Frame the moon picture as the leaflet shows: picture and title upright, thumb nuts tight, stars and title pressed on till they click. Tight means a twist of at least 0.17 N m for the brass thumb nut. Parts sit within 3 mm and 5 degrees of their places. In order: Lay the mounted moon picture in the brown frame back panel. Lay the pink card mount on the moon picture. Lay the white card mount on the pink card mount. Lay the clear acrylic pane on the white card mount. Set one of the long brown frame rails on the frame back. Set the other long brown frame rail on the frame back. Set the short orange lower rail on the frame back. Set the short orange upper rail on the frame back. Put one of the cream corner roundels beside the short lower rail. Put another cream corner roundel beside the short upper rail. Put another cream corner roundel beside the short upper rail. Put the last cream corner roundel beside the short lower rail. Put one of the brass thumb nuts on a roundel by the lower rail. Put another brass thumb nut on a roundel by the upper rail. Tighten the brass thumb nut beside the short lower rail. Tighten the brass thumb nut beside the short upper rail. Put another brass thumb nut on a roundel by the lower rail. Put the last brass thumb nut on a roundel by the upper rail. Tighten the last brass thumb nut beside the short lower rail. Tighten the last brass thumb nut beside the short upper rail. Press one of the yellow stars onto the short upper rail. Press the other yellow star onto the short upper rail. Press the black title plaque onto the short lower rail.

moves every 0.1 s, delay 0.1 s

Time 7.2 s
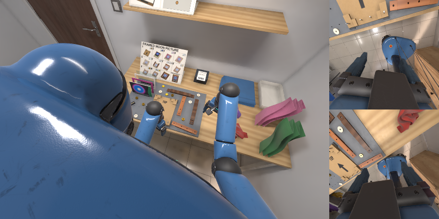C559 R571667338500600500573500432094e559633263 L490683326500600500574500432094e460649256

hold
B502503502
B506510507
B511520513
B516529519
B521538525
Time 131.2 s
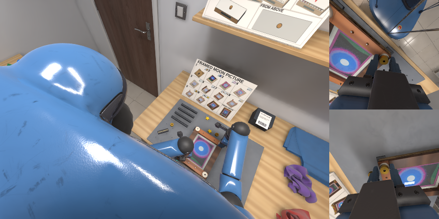C559 R591701308500600500448500414033e561648234 L525701289500600500400500497034e446649275

R500500500500446500500 L500500499500447500500
R500500500500446500500 L499500499500447500500
R500500500500447500500 L499500500500446500500
R500500500499447500500 L500500500500446500500
R500500500499446500500 L500500500500447500500
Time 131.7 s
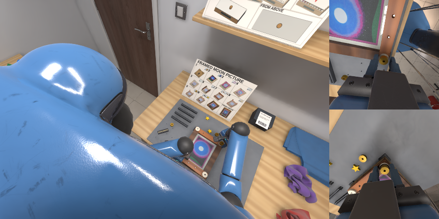C559 R591701308500600500547500412033e561648234 L524701289500600500450500413034e446649275

R500499500500446500500 L500499500499447500500
R500499500500447500500 L500499500499446500500
R500500499500446500500 L500500500500446500500
R500500500500446500500 L500500500500446500500
R500500500500446500500 L500500500500446500500
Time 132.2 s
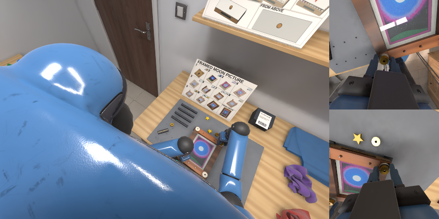C559 R591701308500600500600500494033e561648234 L524701289500600500548500412034e446649275

R500500500500446500500 L500500500500446500500
R500500500500447500500 L500500500500447500500
R500500500500447500500 L500500500500446500500
R500499500500446500500 L500500499500446500500
R500499500500446500500 L500499499500446500500
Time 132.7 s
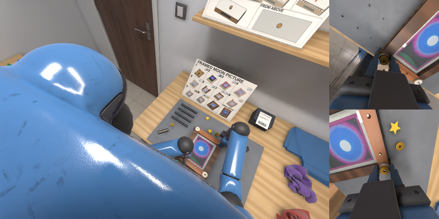C559 R591701308500600500557500582033e561648234 L524701289500600500600500496034e446649275

R500500500500446500500 L500499500500447500500
R500500500500446500500 L500500500500447500500
R500500500500446500500 L500500500500446500500
R500499500500448500500 L500500500500448499500
R499499500500456500500 L500500500500455499500
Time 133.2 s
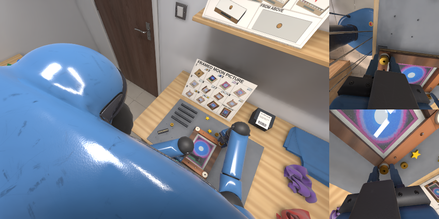C559 R591701308500600500459500591033e561648234 L524701289500600500556500583034e446650275

R499500500500466500500 L500500500500465500500
R500500499500481500500 L500499500500481500500
L500499500500494500500
R500500500501499500500
hold
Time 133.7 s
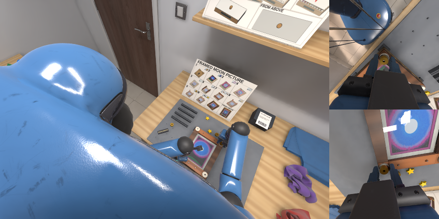C559 R591701308500600500419500559033e561648234 L525701289500600500506500600034e446649275

hold
R500500500499500500485 L500500500500500500484
hold
hold
R500499500
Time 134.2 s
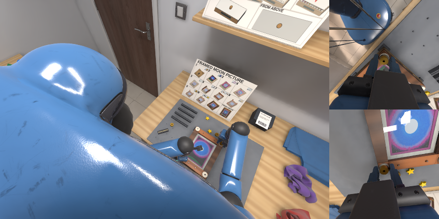C559 R591701308500600500419500559033e561648234 L525701289500600500506500600034e446649275

hold
hold
R500499500501502500500 L500500500500502500500
R500499500501513500495 L500500500500513500500
R500499500500526500500 L500500500500526500500
